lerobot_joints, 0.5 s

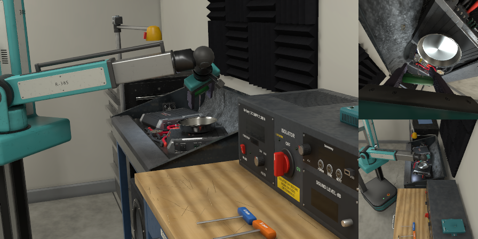R joints -28 97 181 48 -98 -119, 560 492 987, -39 62 -68, -53 -75 -39, 75. Torso joints 559. Camera 1457 -1221 1340, -49 84 -22, 87 49 -5
{"j1.pos": -27.9, "j2.pos": 97.4, "j3.pos": 181.3, "j4.pos": 47.7, "j5.pos": -98.1, "j6.pos": -119.2, "grip.pos": 59, "t1.pos": 558.8}

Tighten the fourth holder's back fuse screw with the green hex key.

{"j1.pos": -45.2, "j2.pos": 100.0, "j3.pos": 261.3, "j4.pos": 18.7, "j5.pos": -106.1, "j6.pos": -136.8, "grip.pos": 51, "t1.pos": 558.7}
